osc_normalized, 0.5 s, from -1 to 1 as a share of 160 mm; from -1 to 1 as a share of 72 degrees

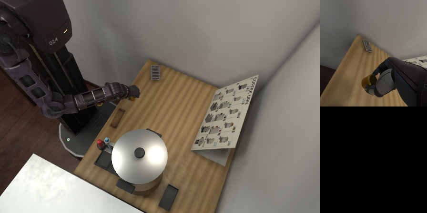R 347 117 107, 1 0 -100, 26 97 0, 14, tips 13 19 104, 12 55 105, 5 37 55, -8 34 49, -18 33 44. Base. Camera 748 -350 1152, -21 42 -88, 85 53 5

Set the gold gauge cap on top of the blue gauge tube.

[0.306, -0.442, 0.469, -0.002, 0.002, 0.146, 1.00, 0.000, 0.000, 0.000, 0.000, 0.000, 0.000, 0.000, 0.006, -0.004, -0.006, 0.005, -0.005, -0.001, 0.006, -0.005, 0.000, 0.000, 0.000]
